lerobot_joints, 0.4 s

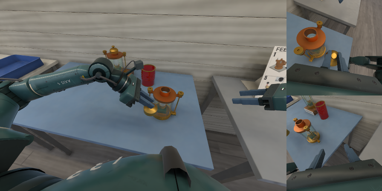R joints 25 71 -14 110 -81 62 -28, 485 -298 194, 49 58 -65, 76 -65 0, 63. L joints 68 55 -66 128 -88 55 -11, 381 51 186, 13 -73 -67, -98 -19 1, 19. Torso joints 357. Base. Head 13 44. Camera 109 18 489, 70 16 -70, 22 -98 0
{"right_j1.pos": 24.8, "right_j2.pos": 70.9, "right_j3.pos": -13.6, "right_j4.pos": 109.9, "right_j5.pos": -81.0, "right_j6.pos": 62.1, "right_j7.pos": -27.7, "right_grip.pos": 57, "left_j1.pos": 68.1, "left_j2.pos": 54.5, "left_j3.pos": -66.4, "left_j4.pos": 127.6, "left_j5.pos": -87.5, "left_j6.pos": 55.1, "left_j7.pos": -11.2, "left_grip.pos": 17, "t1.pos": 356.8, "forward.pos": 0.0, "left.pos": 0.0, "turn_left.pos": 0.0, "pan.pos": 12.8, "tilt.pos": 44.0}

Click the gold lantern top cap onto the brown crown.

{"right_j1.pos": 24.6, "right_j2.pos": 70.9, "right_j3.pos": -13.6, "right_j4.pos": 110.0, "right_j5.pos": -81.1, "right_j6.pos": 62.0, "right_j7.pos": -27.7, "right_grip.pos": 57, "left_j1.pos": 77.8, "left_j2.pos": 46.7, "left_j3.pos": -66.5, "left_j4.pos": 121.2, "left_j5.pos": -96.5, "left_j6.pos": 59.7, "left_j7.pos": 9.9, "left_grip.pos": 0, "t1.pos": 357.7, "forward.pos": 0.1, "left.pos": 0.0, "turn_left.pos": 0.0, "pan.pos": 12.8, "tilt.pos": 44.0}
